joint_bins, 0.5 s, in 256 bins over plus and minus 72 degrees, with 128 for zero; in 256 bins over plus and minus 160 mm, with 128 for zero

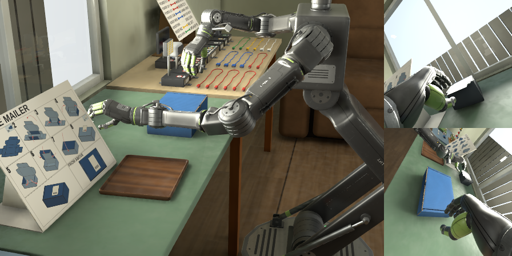R joints 66 52 -60 107 86 -68 -12, 476 -158 162, 1 -1 -100, 49 87 -1, 30, tips 15 25 124, 21 69 125, 4 69 125, -12 70 121, -27 72 109. L joints 45 35 -55 68 -50 -26 114, 729 272 94, 79 -5 -61, -61 -10 -78, 30, tips 15 -24 124, 21 -69 125, 4 -70 125, -12 -70 122, -27 -72 109. Torso joints 357. Base. Camera 54 1815 727, 20 -91 -37, -98 -22 -1

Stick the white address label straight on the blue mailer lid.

128 128 128 128 128 128 128 80 128 128 128 128 128 128 128 128 128 128 128 128 128 128 128 130 116 123 103 73 118 183 80 128 128 128 128 128 128 128 128 128 128 128 128 128 128 128 128 128 128 128
